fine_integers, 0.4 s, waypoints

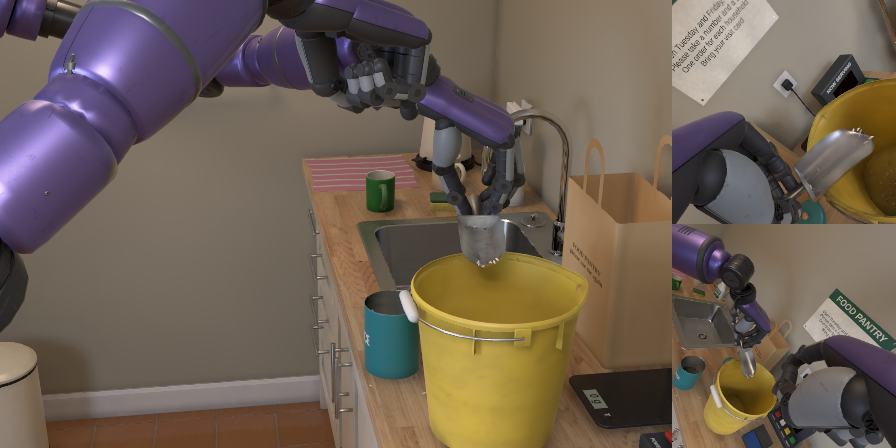R 719 -332 584, 12 8 -99, 81 57 14, 0, tips 57 136 165, 51 193 212, 9 70 112, -17 66 103, -38 66 95. L 977 53 333, 8 10 -99, -96 28 -5, 11, tips 27 -62 217, 37 -100 219, 7 -100 219, -21 -97 212, -49 -99 191. Camera 551 -1501 945, 11 92 -37, 99 -12 -1
71942,-33234,58421,14206,27223,1977,0,5719,13626,16515,5056,19273,21227,929,7039,11169,-1748,6574,10257,-3811,6602,9511,97732,5300,33302,-18096,24165,517,1127,2660,-6213,21715,3663,-9960,21898,657,-9960,21876,-2148,-9676,21236,-4851,-9925,19132

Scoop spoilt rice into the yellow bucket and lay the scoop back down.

71929,-33245,58407,14203,27227,1974,0,5734,13629,16539,5053,19267,21228,929,7043,11153,-1767,6580,10253,-3765,6609,9494,97458,5078,33271,-18331,24297,-285,0,2652,-9487,20448,3537,-8212,21203,711,-9128,21540,-2081,-9212,21051,-4851,-9925,19130
